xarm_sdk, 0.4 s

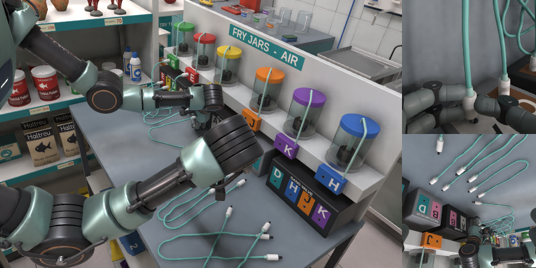R 553 -43 1072, 9 66 -74, -99 14 0, 126, tips 0 -75 146, 12 74 147, -12 74 147. L 577 415 889, -11 65 -75, -17 73 66, 6, tips 0 13 129, 12 -10 130, -12 -10 131. Base. Camera 410 -530 1516, 17 79 -59, 99 -15 7
right.set_servo_cartesian([552.5, -43.2, 1072.3, -179.8, 42.0, -97.7])
right.set_gripper_position(850)
right.move_thumb(0.0, -74.9, 145.6)
right.move_index(11.5, 73.7, 146.7)
right.move_middle(-11.5, 73.7, 146.7)
left.set_servo_cartesian([576.7, 415.0, 888.8, 138.6, 1.7, -168.6])
left.set_gripper_position(41)
left.move_thumb(0.0, 12.9, 128.8)
left.move_index(11.5, -10.2, 130.2)
left.move_middle(-11.5, -10.2, 130.6)
base.move(0.0, 0.0, 0.0)

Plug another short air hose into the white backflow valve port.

right.set_servo_cartesian([555.0, -42.7, 1070.8, -180.0, 41.9, -97.8])
right.move_index(11.5, 73.6, 146.7)
right.move_middle(-11.5, 73.6, 146.7)
left.set_servo_cartesian([595.0, 421.7, 893.6, 138.6, 2.7, -169.0])
left.set_gripper_position(0)
left.move_thumb(0.0, -3.1, 117.6)
left.move_index(11.5, 2.3, 122.5)
left.move_middle(-11.5, 4.6, 122.1)
